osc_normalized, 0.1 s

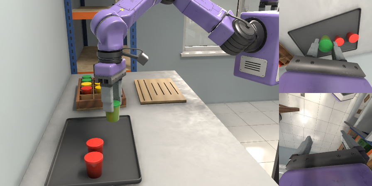R 383 -398 301, 0 0 -100, 0 100 0, 94. L 96 715 141, -1 0 -100, -61 79 1, 44. Base. Camera -525 1014 425, 79 -50 -35, -53 -85 -1

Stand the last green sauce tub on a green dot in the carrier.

[0.000, 0.000, 0.000, 0.000, 0.000, 0.000, -1.00, 0.139, -0.065, 0.000, -0.002, -0.003, -0.031, 0.11, 0.000, 0.000, 0.000]
